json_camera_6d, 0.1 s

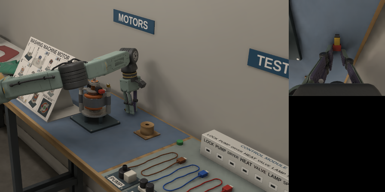R -54 58 1848, 7 95 30, 66 -27 70, 21. Base. Camera 791, 4 -92 -38
{"arm": {"position": [-0.054, 0.058, 1.848], "rotation": [-0.747, -0.153, 0.647, 0.662, -0.267, 0.701], "gripper": 0.021}, "base": [0.000, 0.000, 0.000]}

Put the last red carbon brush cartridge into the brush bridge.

{"arm": {"position": [-0.057, 0.041, 1.842], "rotation": [-0.806, -0.127, 0.578, 0.587, -0.292, 0.755], "gripper": 0.000}, "base": [0.000, 0.000, 0.000]}
